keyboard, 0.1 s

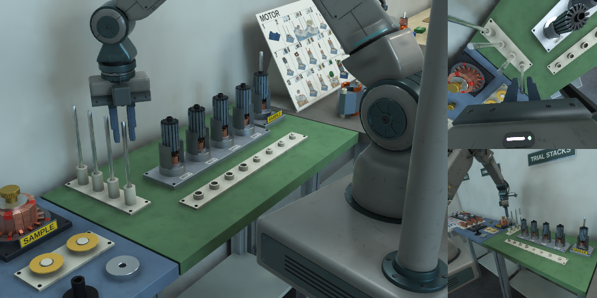R -204 464 1057, 0 100 0, 97 0 25, 19. Camera 1407, -1 43 90, 100 1 0

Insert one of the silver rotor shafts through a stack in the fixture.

> x19
